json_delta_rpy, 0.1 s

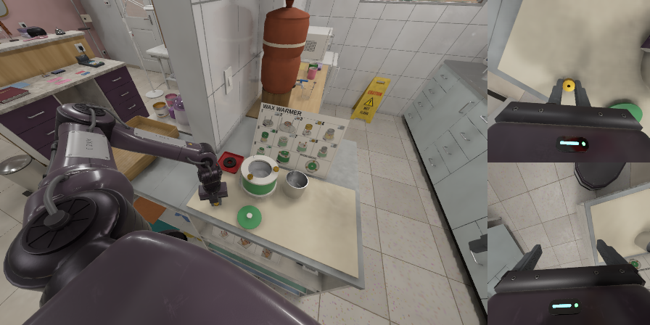R 458 -352 336, 0 0 -100, 0 100 0, 110. L 352 345 24, 0 0 -100, 68 -73 0, 22. Base. Head 34 48. Camera 121 44 693, 56 37 -74, 55 -83 0

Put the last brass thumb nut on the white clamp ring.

{"left": {"position": {"x": 0.9, "y": 0.6, "z": 10.0}, "rotation": {"roll": 0.0, "pitch": 0.1, "yaw": 0.5}, "grip": 0.11}}
